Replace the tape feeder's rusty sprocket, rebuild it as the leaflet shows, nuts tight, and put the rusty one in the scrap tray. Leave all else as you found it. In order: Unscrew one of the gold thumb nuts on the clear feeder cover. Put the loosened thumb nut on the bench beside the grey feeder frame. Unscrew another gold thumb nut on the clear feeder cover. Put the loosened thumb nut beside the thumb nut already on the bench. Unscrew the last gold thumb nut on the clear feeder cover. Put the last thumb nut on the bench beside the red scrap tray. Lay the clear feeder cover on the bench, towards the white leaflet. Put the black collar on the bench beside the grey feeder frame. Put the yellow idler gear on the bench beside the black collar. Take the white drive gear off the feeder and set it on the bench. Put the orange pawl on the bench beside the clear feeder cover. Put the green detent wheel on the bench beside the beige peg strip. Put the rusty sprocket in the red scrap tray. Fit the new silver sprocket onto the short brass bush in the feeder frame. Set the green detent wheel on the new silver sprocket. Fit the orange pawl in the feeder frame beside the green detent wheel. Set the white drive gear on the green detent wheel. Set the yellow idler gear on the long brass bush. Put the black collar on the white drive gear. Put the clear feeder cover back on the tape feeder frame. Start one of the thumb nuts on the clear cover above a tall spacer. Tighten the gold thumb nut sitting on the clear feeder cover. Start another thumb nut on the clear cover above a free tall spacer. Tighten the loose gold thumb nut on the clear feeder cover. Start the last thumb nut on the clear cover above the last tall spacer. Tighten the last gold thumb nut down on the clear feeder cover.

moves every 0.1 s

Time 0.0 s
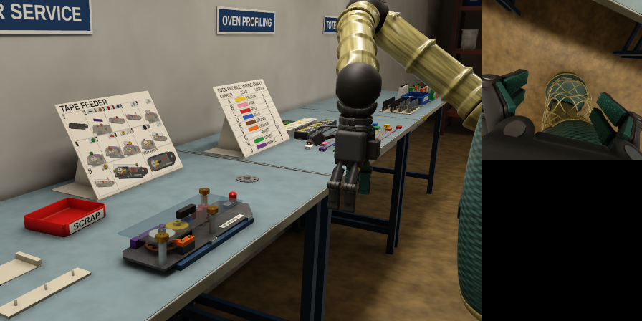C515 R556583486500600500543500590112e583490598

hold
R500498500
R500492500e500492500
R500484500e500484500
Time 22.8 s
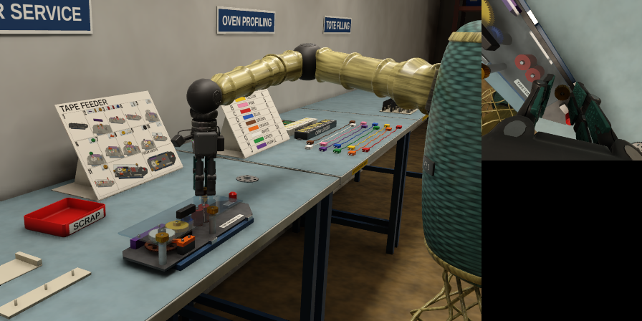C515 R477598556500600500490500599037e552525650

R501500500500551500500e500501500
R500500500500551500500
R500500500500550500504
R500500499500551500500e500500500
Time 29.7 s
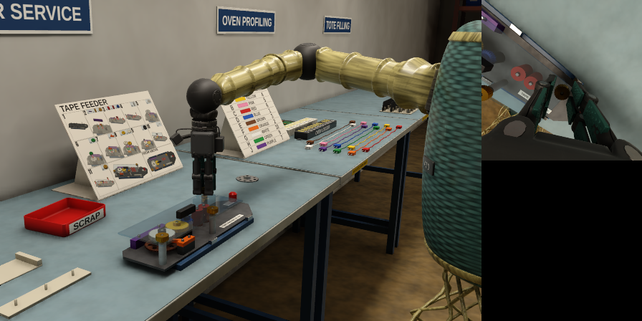C515 R477598556500600500519500598031e552525650

R500500500500551500500
R500499499500551500500
R500499499500551500500e500501500
R500500499500551500500
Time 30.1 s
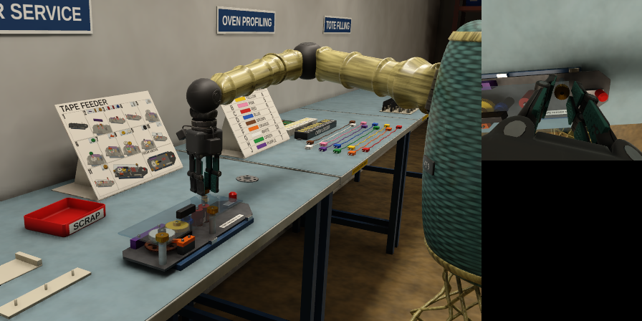C515 R477598556500600500582500557031e552525650

R500500500500551500500
R500499500501551500500
R501499499501551500500e500500500
R500500499500550500500
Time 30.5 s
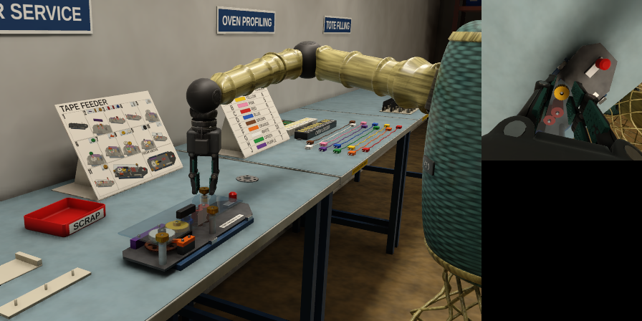C515 R477598556500600500598500482031e552524650

R500500500500550500500
R500499500500551500500
R501500499500551500500e501501501
R501500499500551500500
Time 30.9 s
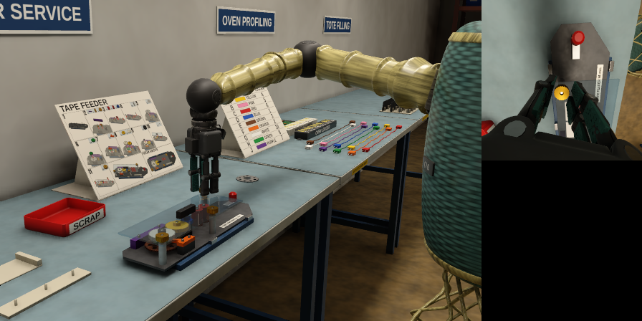C515 R477598556500600500558499419031e552524650

R500500500500551500500
R500500499501551500500e500498500
R500499499501550500500
R500499499500550500500
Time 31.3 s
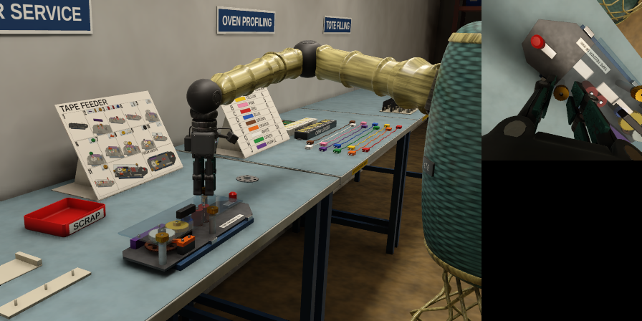C515 R477598556500600500485500401031e552523650

R500499500500551501500e500501500
R500500500501551500500
R500500500500551500500
R500500499500551500500
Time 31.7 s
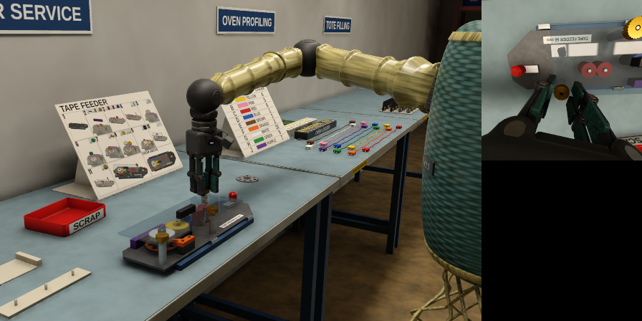C515 R477598556500600500420500441031e552522650

R501499499500550500500e500501500
R500499499500547500500
R500500500500542500500
R500499500500528500500
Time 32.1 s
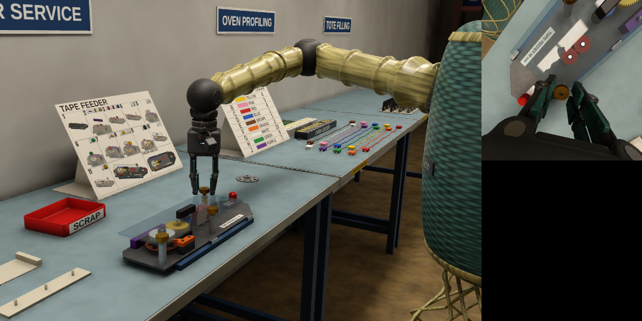C515 R477598556500600500400500507031e552522650

R501500499500511500500
hold
hold
R500500500501483500486
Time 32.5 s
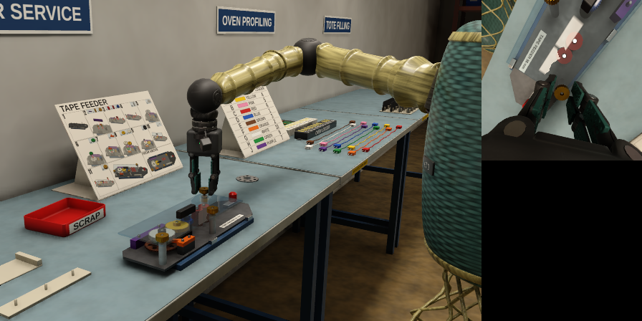C515 R477598556500600500401500517031e552521650

R500499500501466500500e499501499
R500499499500457500500
R500499499500452500500e501505502
R500499499500449500500
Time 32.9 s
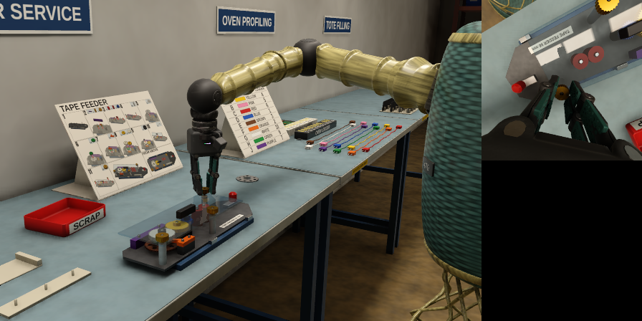C515 R477598556500600500410500457022e552522650

R500499499500449500493
R500499499500449500500
R500499499500449500504e500503500
R500499499500449500500
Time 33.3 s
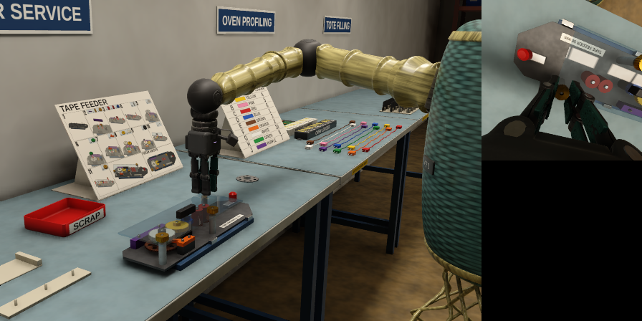C515 R477598556499600500466500406022e552523650

R500500499500449500500
R500500499500450500500e500502500
R500500499500449499500
R500500499500449499500
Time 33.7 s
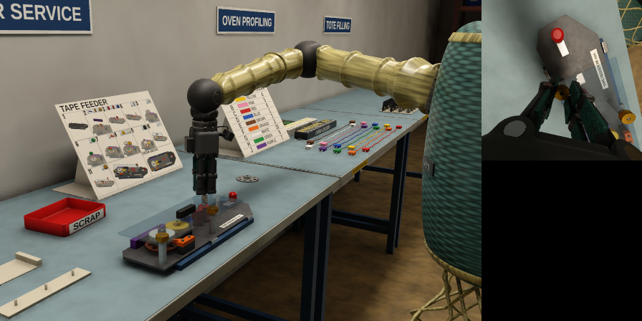C515 R477598556500600500541500409022e552523650

R500500499500449500500e500504501
R500500499500449500500
R500500499500449500500
R500500499500449500500e501504501
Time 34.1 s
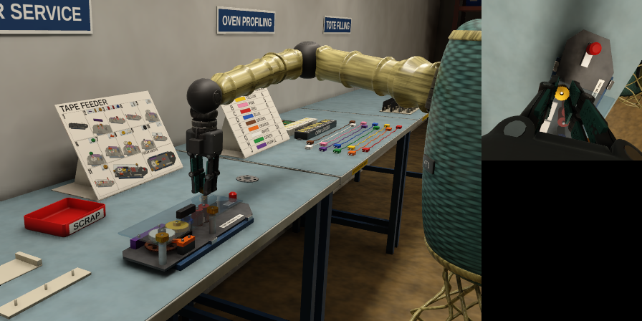C515 R477598556500600500593500464022e552524650

R500500499500449500500
R500500499500449500500
R500500499500449499500
R500500499500449499500e500504501
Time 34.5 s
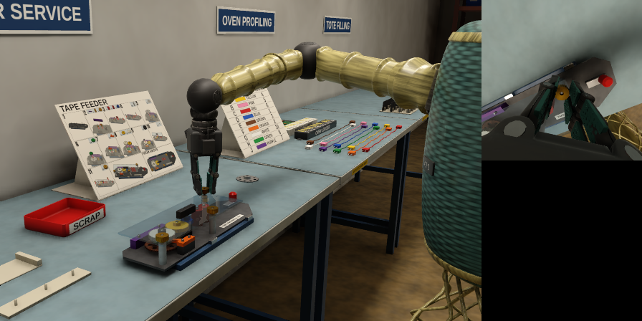C515 R477598556500600500592500540022e552524650

R500500499500449500500
R500500499500449500500
R500500499500449500500
R500500499500449500500e500503500
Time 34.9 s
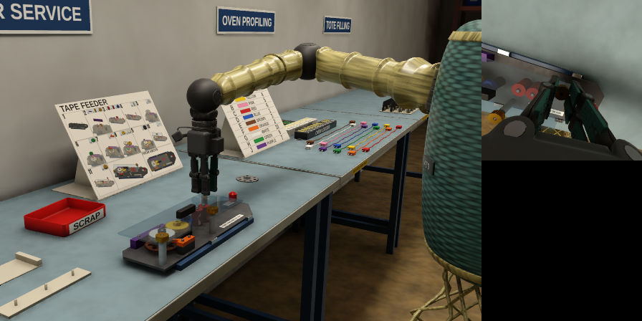C515 R477598556500600500538500593022e552525650

R500500499500449499500
R500500499500450499500
R500500499500453500500e500501500
R500500499500458500500
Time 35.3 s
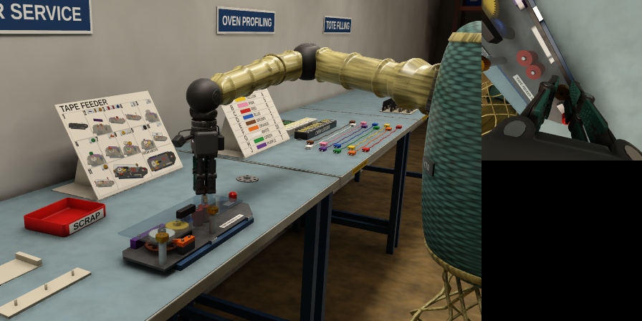C515 R477598556500600500464500593022e552525650

R500500499500472500500
R500500499500489500500
hold
hold
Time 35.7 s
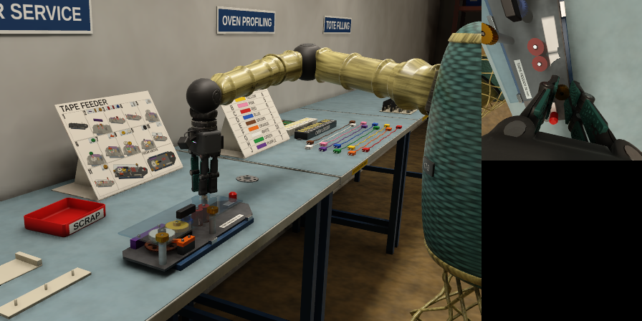C515 R477598556500600501442500581022e552525650

R500500499500516500514
R500500499500534500509e501501501
R500500499500544500500
R501500500500548500500e501500501
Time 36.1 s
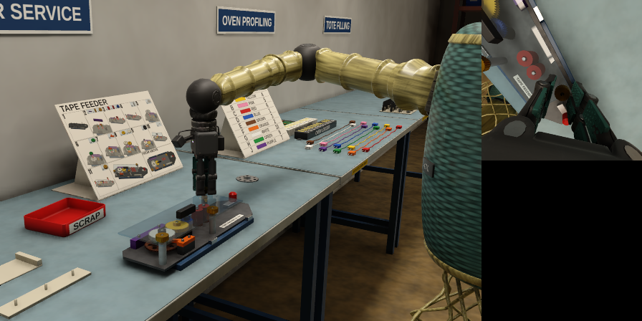C515 R477598556500600500481500598031e552525650

R501499500500550500500
R500500500500551500500e501500501
R500500499500551500500
R500500499500551500500
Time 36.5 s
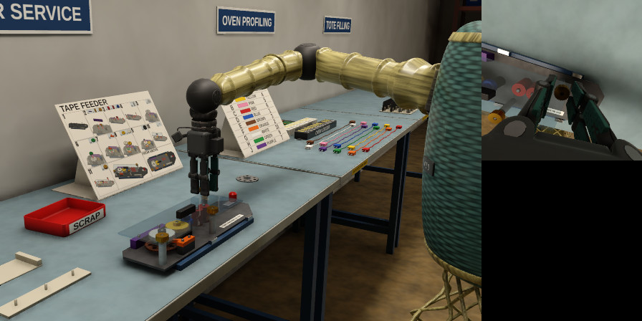C515 R477598556501600500555500584031e552525650

R500499500500551500500e500501500
R500499500501551500500
R500500500501551500500
R500500499500550501500
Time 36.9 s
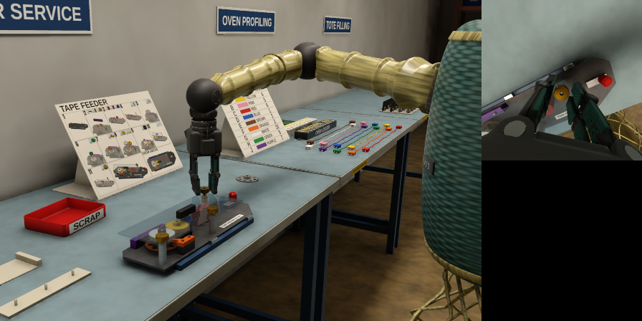C515 R477598556501600500598499521031e552524650

R500499499500550501500e501500500
R501499499500551500500
R500500499500551500500
R500500499500551500500e500499500
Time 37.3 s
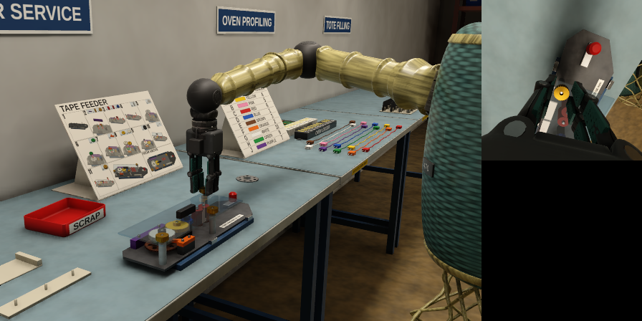C515 R477598556500600500585500447031e552523650

R501500500500551500500
R500500500500551500500e500500500
R500499500500551500500
R500500499500550500500
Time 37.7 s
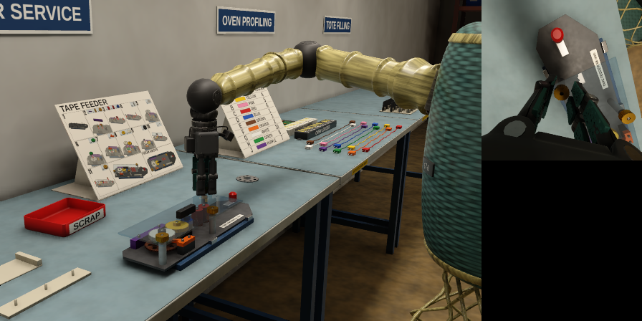C515 R477598556500600500523500403031e552523650

R500499499500550500500e500499500
R500499499501551500500
R500500500501551500500e500501501
R500500500500551500500
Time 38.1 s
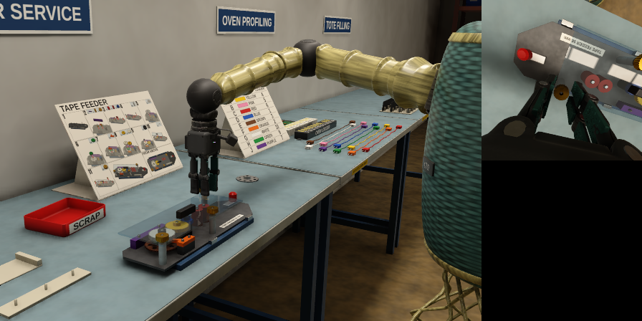C515 R477598556500600500448500414031e552523650

R501500500500551500500
R501500499500551500500
R500499499500550500500e500500500
R500499499501547500500
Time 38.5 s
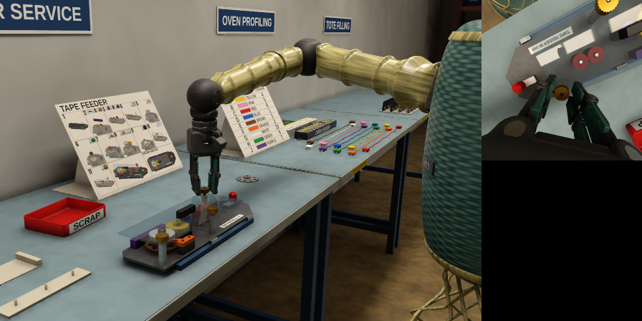C515 R477598556500600500403500475031e552522650

R500500500501542500500
R500499499500527500500
R501500499500511500500
hold
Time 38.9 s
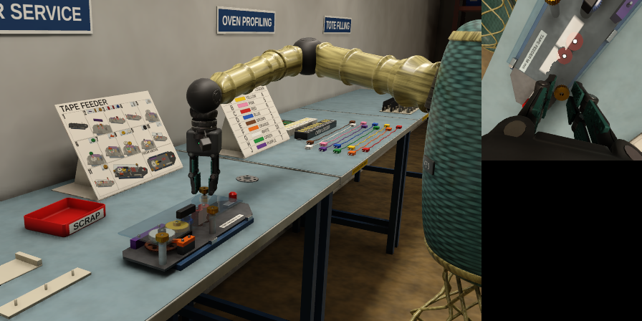C515 R477598556500600500401500517031e552521649

R500500500
R500500500500499500486
R500500500500488500500
R500499499500472500500e501503501
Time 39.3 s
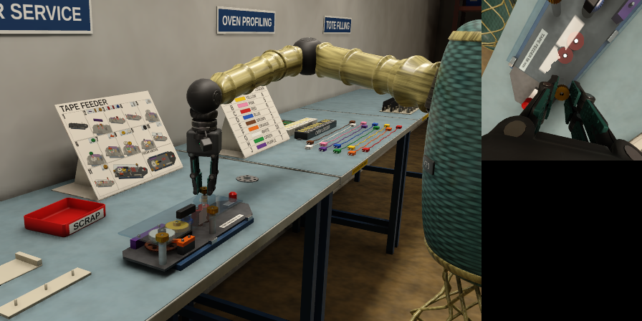C515 R477598556500600500401500510022e552521649

R500499499500460500500
R500499499500453500500
R500499499500449500493e501504502
R500499499500449500500
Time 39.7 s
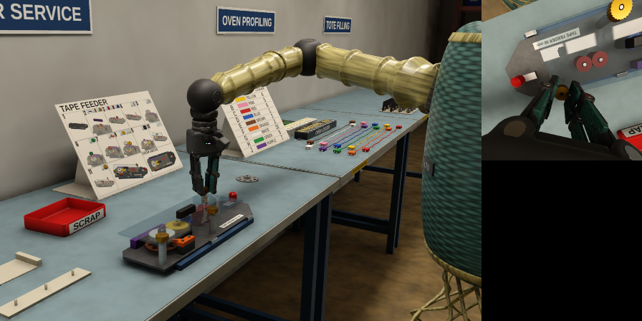C515 R477598556500600500416500445022e552522650

R500499499499449500500
R500499499500449500500
R500499499500449500500e500503500
R500499499500449499500
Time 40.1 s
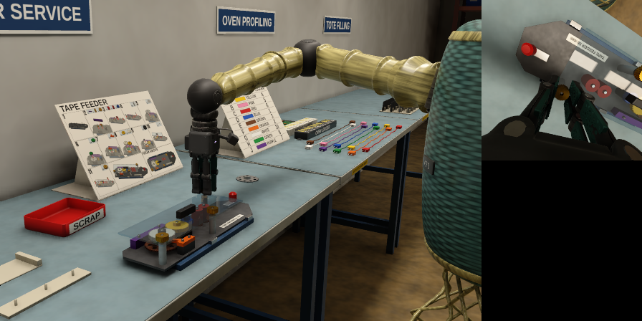C515 R477598556500600500479500402022e552523650

R500499499500449500500
R500499499500449500500e501502501
R500499499500449500500
R500499499500449500504
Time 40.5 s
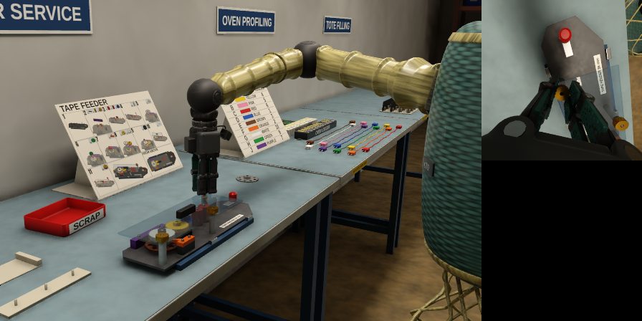C515 R477598556500600500553500415022e552523650

R500499499500449500500e500502500
R500499499500449499500
R500499499500449499500
R500499499500449500500e500504501
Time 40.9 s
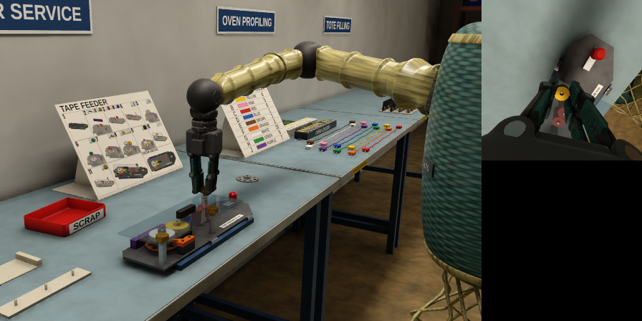C515 R477598556500600500597500477022e552524650

R500499499500449500500
R500499499500449499500
R500499499500450500500
R500499499500450500500e500503500
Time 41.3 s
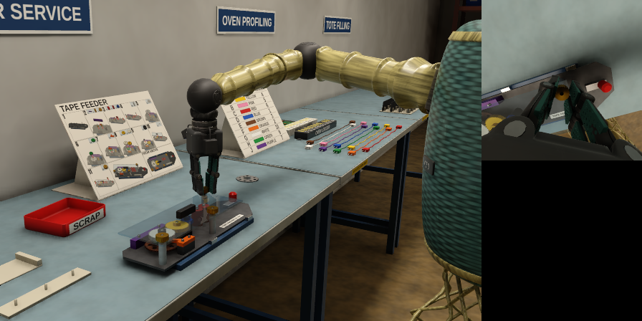C515 R477598556500600500586500552022e552524650

R500499499500449499500
R500499499500449499500
R500499499500449500500e500501500
R500499499500449500500
